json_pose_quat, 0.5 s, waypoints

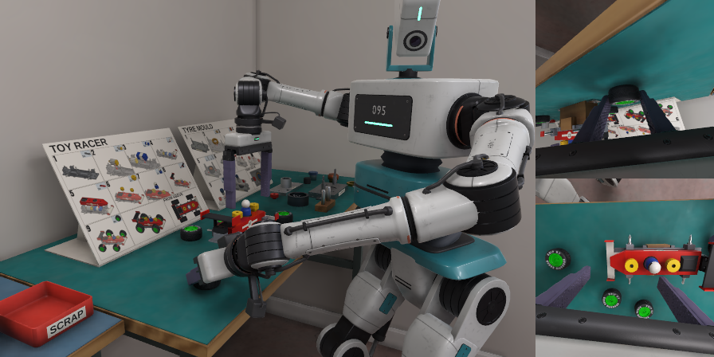R 420 -150 117, 0 0 -100, 87 50 0, 128. L 584 45 26, 15 -83 -53, 99 17 0, 56. Base. Camera 765 764 392, -39 -89 -22, -92 40 1
{"right": {"position": [0.420, -0.150, 0.117], "rotation": [0.002, 0.499, 0.866, 0.000], "gripper": 0.128}, "left": {"position": [0.584, 0.045, 0.026], "rotation": [0.371, 0.564, 0.669, -0.311], "gripper": 0.056}, "base": [0.000, 0.000, 0.000]}

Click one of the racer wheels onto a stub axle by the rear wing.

{"right": {"position": [0.420, -0.150, 0.118]}, "left": {"position": [0.563, 0.050, 0.058], "rotation": [0.379, 0.736, 0.519, -0.214], "gripper": 0.046}}
